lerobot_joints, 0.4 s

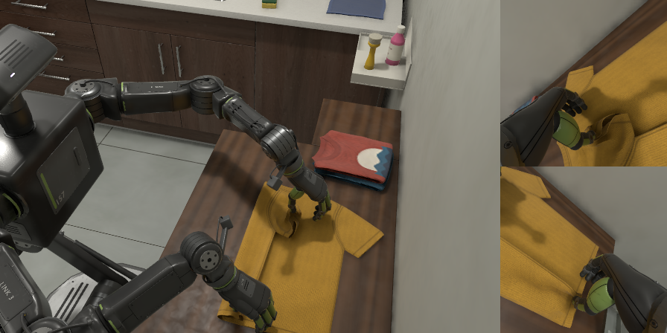R joints 82 35 -76 90 -122 80 -127, 589 -150 36, -8 0 -100, 100 0 -8, 40, tips 15 19 125, 21 75 125, 4 75 126, -13 75 121, -28 77 109. L joints 88 26 -83 67 65 -71 43, 657 155 37, -9 1 -100, -100 0 9, 44, tips 15 -17 124, 21 -76 125, 4 -77 125, -13 -76 122, -28 -78 109. Torso joints 326. Base. Camera 709 -614 933, -18 70 -70, 97 26 1
{"right_j1.pos": 82.2, "right_j2.pos": 35.1, "right_j3.pos": -75.6, "right_j4.pos": 89.9, "right_j5.pos": -122.4, "right_j6.pos": 79.8, "right_j7.pos": -126.6, "right_grip.pos": 42, "right_thumb_x.pos": 14.8, "right_thumb_y.pos": 19.3, "right_thumb_z.pos": 124.5, "right_index_x.pos": 21.0, "right_index_y.pos": 74.8, "right_index_z.pos": 125.3, "right_middle_x.pos": 3.8, "right_middle_y.pos": 74.6, "right_middle_z.pos": 125.5, "right_ring_x.pos": -12.7, "right_ring_y.pos": 74.6, "right_ring_z.pos": 121.4, "right_little_x.pos": -27.7, "right_little_y.pos": 76.6, "right_little_z.pos": 109.1, "left_j1.pos": 88.5, "left_j2.pos": 26.4, "left_j3.pos": -83.2, "left_j4.pos": 67.1, "left_j5.pos": 65.1, "left_j6.pos": -71.3, "left_j7.pos": 42.8, "left_grip.pos": 46, "left_thumb_x.pos": 14.9, "left_thumb_y.pos": -17.3, "left_thumb_z.pos": 124.3, "left_index_x.pos": 21.3, "left_index_y.pos": -76.1, "left_index_z.pos": 125.4, "left_middle_x.pos": 3.9, "left_middle_y.pos": -76.6, "left_middle_z.pos": 125.3, "left_ring_x.pos": -12.8, "left_ring_y.pos": -76.5, "left_ring_z.pos": 121.9, "left_little_x.pos": -28.0, "left_little_y.pos": -78.5, "left_little_z.pos": 109.2, "t1.pos": 326.1, "forward.pos": 0.0, "left.pos": 0.0, "turn_left.pos": 0.0}

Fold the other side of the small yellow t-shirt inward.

{"right_j1.pos": 82.3, "right_j2.pos": 34.4, "right_j3.pos": -75.7, "right_j4.pos": 88.1, "right_j5.pos": -124.3, "right_j6.pos": 77.6, "right_j7.pos": -127.1, "right_grip.pos": 42, "right_thumb_x.pos": 14.7, "right_thumb_y.pos": 18.8, "right_thumb_z.pos": 124.9, "right_index_x.pos": 21.2, "right_index_y.pos": 75.4, "right_index_z.pos": 125.1, "right_middle_x.pos": 3.7, "right_middle_y.pos": 74.5, "right_middle_z.pos": 125.6, "right_ring_x.pos": -12.2, "right_ring_y.pos": 74.5, "right_ring_z.pos": 121.6, "right_little_x.pos": -27.3, "right_little_y.pos": 77.3, "right_little_z.pos": 108.7, "left_j1.pos": 87.9, "left_j2.pos": 25.8, "left_j3.pos": -82.9, "left_j4.pos": 65.0, "left_j5.pos": 63.1, "left_j6.pos": -68.2, "left_j7.pos": 42.3, "left_grip.pos": 46, "left_thumb_x.pos": 14.8, "left_thumb_y.pos": -16.7, "left_thumb_z.pos": 124.5, "left_index_x.pos": 21.3, "left_index_y.pos": -76.0, "left_index_z.pos": 125.4, "left_middle_x.pos": 4.2, "left_middle_y.pos": -77.3, "left_middle_z.pos": 125.3, "left_ring_x.pos": -12.6, "left_ring_y.pos": -76.4, "left_ring_z.pos": 122.1, "left_little_x.pos": -27.9, "left_little_y.pos": -78.6, "left_little_z.pos": 109.1, "t1.pos": 326.1, "forward.pos": 0.0, "left.pos": 0.1, "turn_left.pos": 0.0}
